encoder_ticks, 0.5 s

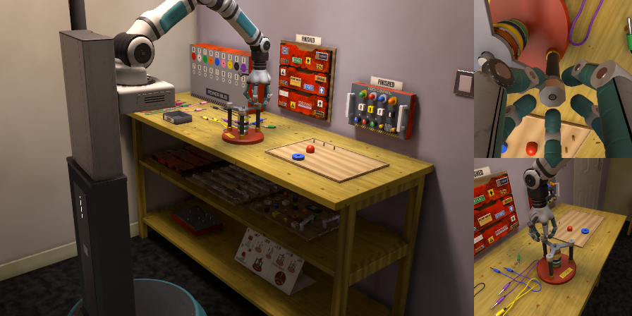R joints -13 51 78 0 51 44, 684 140 157, 0 0 -100, 85 -52 0, 38, tips 0 -27 146, 26 -8 147, 16 22 147, -16 22 146, -25 -8 147. Torso joints 837. Base. Camera -574 -1649 704, 51 79 -35, 84 -54 1
1906,2629,2935,2049,2628,2546,38,0,-27,146,26,-8,147,16,22,147,-16,22,146,-25,-8,147,837,0,0,2048

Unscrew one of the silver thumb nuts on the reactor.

1904,2629,2937,2044,2625,3242,38,0,-27,146,26,-8,147,16,22,147,-16,22,146,-25,-8,147,837,0,0,2048
